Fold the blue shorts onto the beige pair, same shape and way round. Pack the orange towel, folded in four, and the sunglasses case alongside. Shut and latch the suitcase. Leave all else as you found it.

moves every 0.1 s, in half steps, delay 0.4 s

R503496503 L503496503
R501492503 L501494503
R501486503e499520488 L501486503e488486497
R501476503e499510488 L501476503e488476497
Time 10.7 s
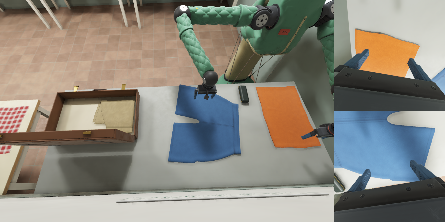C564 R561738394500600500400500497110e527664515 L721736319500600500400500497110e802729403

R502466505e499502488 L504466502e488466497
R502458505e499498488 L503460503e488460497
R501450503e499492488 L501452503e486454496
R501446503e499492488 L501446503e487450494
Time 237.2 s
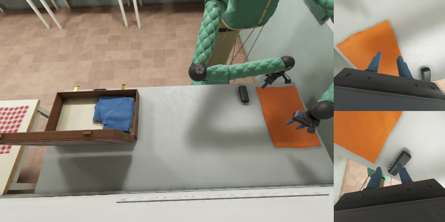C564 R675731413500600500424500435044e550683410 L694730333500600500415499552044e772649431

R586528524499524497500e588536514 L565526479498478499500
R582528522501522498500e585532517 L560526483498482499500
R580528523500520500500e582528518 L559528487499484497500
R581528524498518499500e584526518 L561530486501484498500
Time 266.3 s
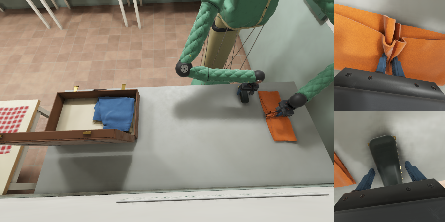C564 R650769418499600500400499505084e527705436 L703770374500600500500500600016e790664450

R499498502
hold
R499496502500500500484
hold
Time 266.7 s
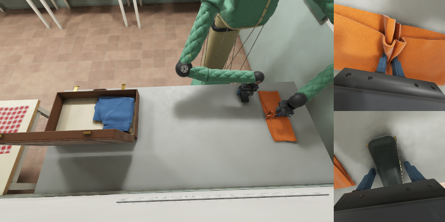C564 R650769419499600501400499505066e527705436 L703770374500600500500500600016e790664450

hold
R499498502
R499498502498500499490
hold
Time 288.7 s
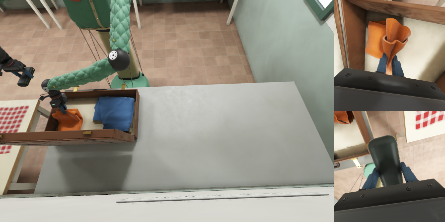C564 R261706421500600500400500498060e176635513 L316747374501591458498542591015e435657412

L502518529
L502518529e488514503
L500516529
L501514527
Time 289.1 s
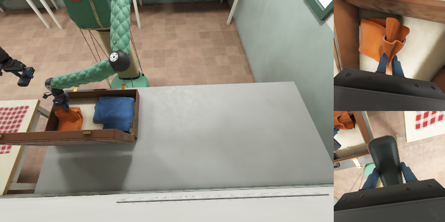C564 R261706421500600500400500498060e176635513 L316752380501590457497543590015e435661413

L502512525
L502510519
L500506513
hold
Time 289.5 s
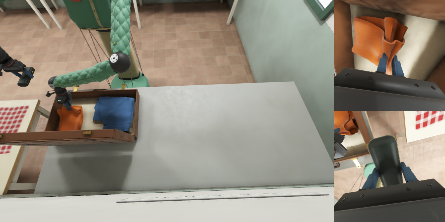C564 R261706421500600500400500498060e176635513 L316756386501590457497543590015e434663413

hold
hold
L503496503
hold
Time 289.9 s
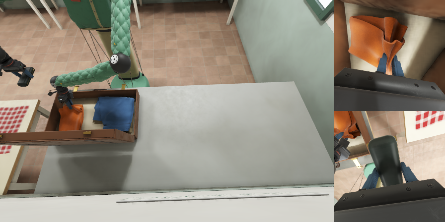C564 R261706421500600500400500498060e176635513 L315758388501590457497543590015e434665414

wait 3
L502498501500500500515
L504498502500500500540
L503496503500500500540
L503496503500500500522
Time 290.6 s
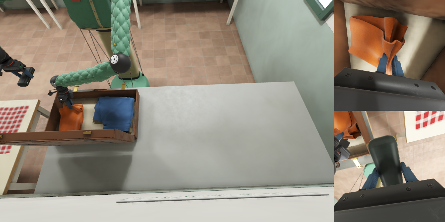C564 R261706421500600500400500498060e176635513 L316758388501590457497543590015e434665414

hold
L502496501499500502517
L501494503
L501488507
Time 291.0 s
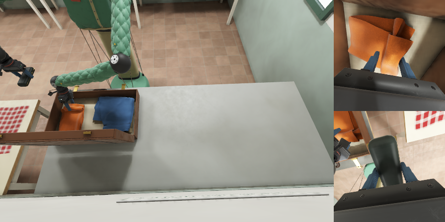C564 R261706421500600500400500498060e176635513 L316758389502591458497542591055e434665414

L501480512
L501472516
L502466521
L502462525e492482494
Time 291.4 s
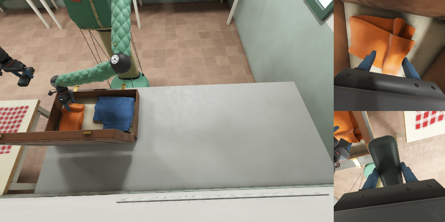C564 R261706421500600500400500498060e176635513 L316757389501591458497542591072e435665414

L501456527503500499500
L502452525504502500500
L505448522511500501500
L510440518517500501500
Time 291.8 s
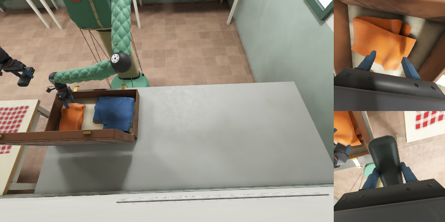C564 R261706421500600500400500498060e176635513 L316751393501591458497542591072e436662413

L520438509522500501500
L532432502526500501500
L544430491529500500500e541468497
L553436485530500501500e547470499
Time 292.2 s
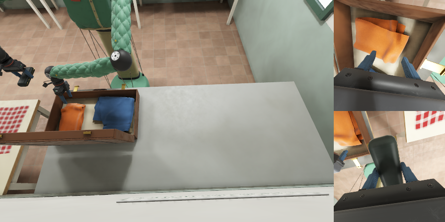C564 R261706421500600500400500498060e176635513 L316740397500594465497535594072e439657412

L560444479529500500500
L558458478524500500500
L547470484517500501500
L533482491511500501500
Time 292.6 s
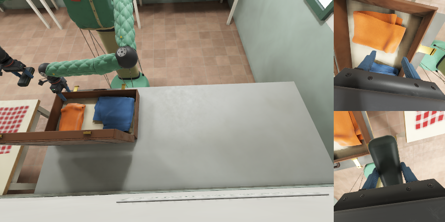C564 R261706420500600500400500498060e176635513 L325725396500599485497515599072e450650411

L518490499506500501500
hold
L501498503
hold
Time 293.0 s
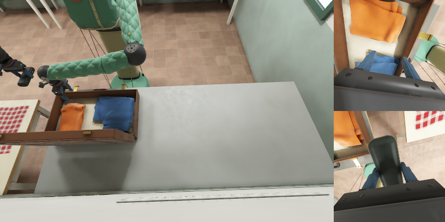C564 R261706421500600500400500498060e176635513 L335719392500600499497501600072e459648413

hold
hold
R510496498 L514494498500496500500
R516496494 L528492495501490503500
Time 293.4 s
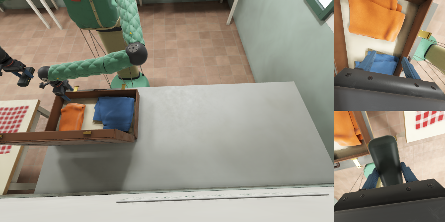C564 R261706421500600500400500498060e176635513 L336719392499600500497500600072e460648413

R524496487 L544488491502482505500
R531498481 L557484486503476508500
R537500477 L567482484504472511500e563504522
R540502474 L574482483506470511500e572500526
R543502473 L573480480504470511500e566506528
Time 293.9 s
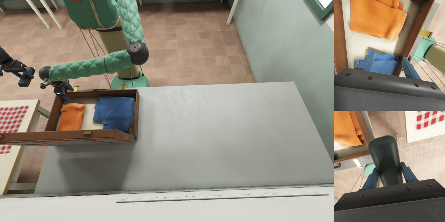C564 R263706419500600500400500498060e177638509 L340718391498600501492499600072e466648414

R541504473 L570482481504468511500e561510530
R541504473 L571480480504468511500e562508533
R543504473 L569480479504468511500e557502530
R544506472498498499500 L566482480506468511500
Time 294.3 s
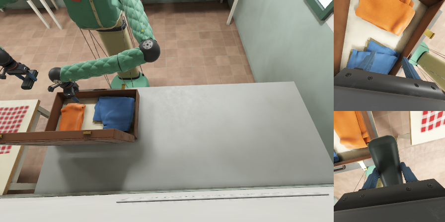C564 R271707413500600500400500498060e181645500 L354715386490599503471495596072e483648421

R542506471 L565480479506470511500
R544506472 L567480478504468511500
R544506472 L565480477504468511500
R544506472 L561482477504470511500
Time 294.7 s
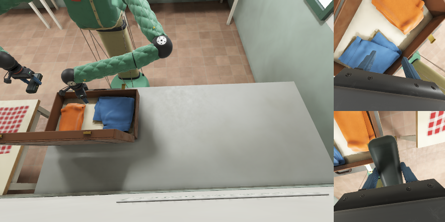C564 R280709407500600500400500498060e186652490 L369711381482598502449488585072e498648429

R545508470 L561480477506468511500
R545508468 L558482478510470511500
R547510469 L558480478514474513500e530502527
R548512467 L556480477515476516500e525498522
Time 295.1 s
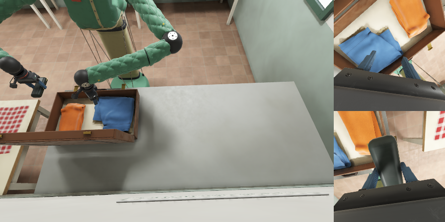C564 R289711400500600500400500497060e193658480 L383707376473596500432480570072e511649437

R552512464 L556480477515474516500
R554514463 L558480478516474514500
R557516462e558526441 L559478476516474514503
R556518464e557522442 L555480477516474514500
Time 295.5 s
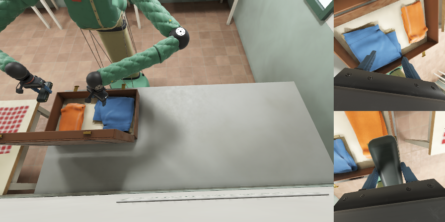C564 R299714392500600500400500497060e201664470 L396704370464593502421468552072e519648445

R554518463 L553480476516474514500
R552518462 L552480478515474516500
R552520462 L550478477515474516500
R552522464 L548480476516476514500
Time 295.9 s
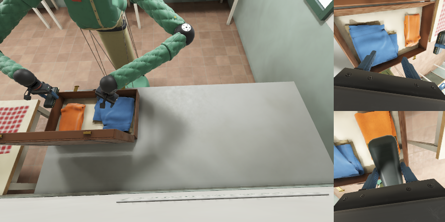C564 R310719383500600500400500497060e211669459 L408700364453588505416454531072e526649451

R549522465 L546478472516476514500
R544522467 L543480473516474514500e501502503
R541522468 L543480473516474514500e501502503
R537522473 L538478474516474514500e496508498
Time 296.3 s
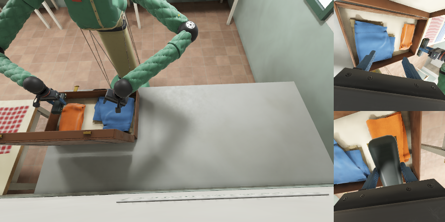C564 R322724374500600500400500497060e222674450 L420696358443582505419442507075e530649457

R533524476 L534480474515474516500e496508498
R529522476 L532480473517474516500e494508495
R523522479 L532480473518476515503
R517522481 L529478474519480515500
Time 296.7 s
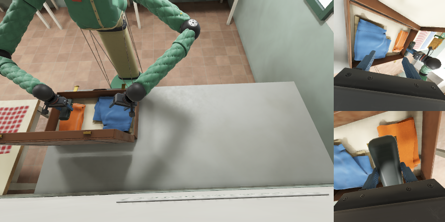C564 R332729367500600500400500497060e232678443 L430692352434575503426435485075e533649460

R516522483 L526478477523484517500
R516522485500500500500 L524480476526486516500
R516522485 L525480474526486516500
R516522485 L522480475523486517500
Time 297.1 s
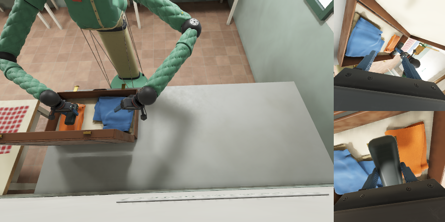C564 R339735361500600500400500497060e239681440 L438688345425566499439430462075e534650461

R513524486 L522480477523486517500
R514524489 L522478475525486518500
R511524490 L521478474525486518500
R509526491 L518480475523486517500
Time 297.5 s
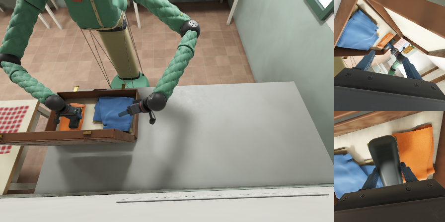C564 R343741357500600500400500497060e245683438 L444684339417556502453433443078e532651459

R509526491 L516480474523486517500
R508524493e530506487 L516480474525486518500e466506465
R505524494 L514480474525486518503e466508465
R502522495 L512480475522488514500e460522467
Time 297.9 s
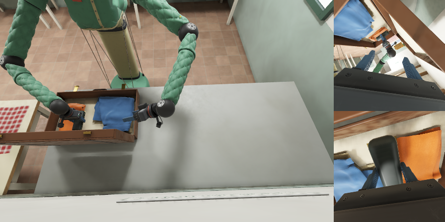C564 R346747354500600500400500497060e249685437 L449681333410544502469440426078e529653456

R501522498 L508484477520490514500e457532469
R501514498 L505486485515492511500e461530474
R500508500 L502490490510494507500e465524475
L499494497505496502500
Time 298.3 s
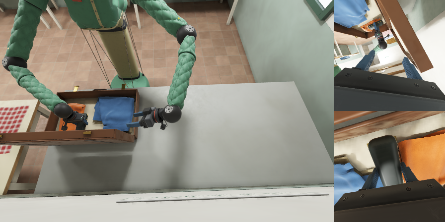C564 R348754352500600500400500497060e252687436 L453677326405531500484452414078e525655453

hold
hold
hold
L499496502
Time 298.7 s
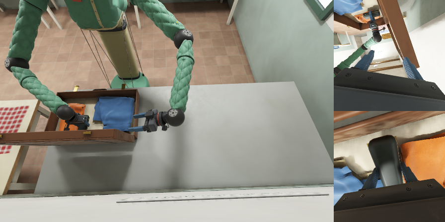C564 R348757351500600500400500497060e253688436 L455675323403525497492460408081e523659452

R499498502
R497498503
R495498502
hold
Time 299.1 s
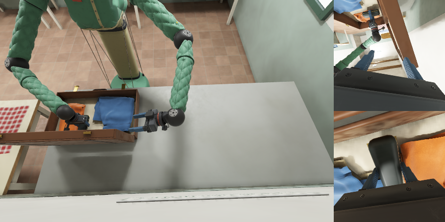C564 R348757351500600500400500497060e253688436 L455675323403525497493461408081e523659452

hold
hold
R499498502 L496496498504500502500
R499500502 L495494496507498503500
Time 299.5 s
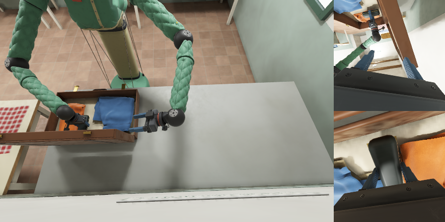C564 R347758351500600500400500497060e253688436 L455675323403525497493461408081e523659452

R497504503 L493492490513498506500e458516466
R497506503 L495490487518498508500e448524461
R497508501 L490490482522498510500e445518457
R499508502 L493490481524496511500e446514455
R498508504 L494488480525496512500e439518455
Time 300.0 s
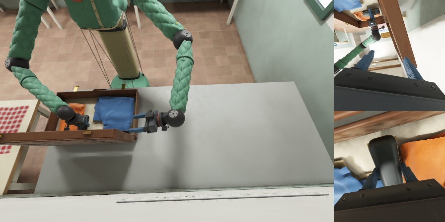C564 R347758351500600500400500497060e253688436 L455675321403523497494464407081e520660450

R498508504 L493490481525496512500e441512456
R498510504 L491488481525496512500e438510452
R499508502 L494486480524498511500e434506452
R497508501 L494490480524498509500e434502452
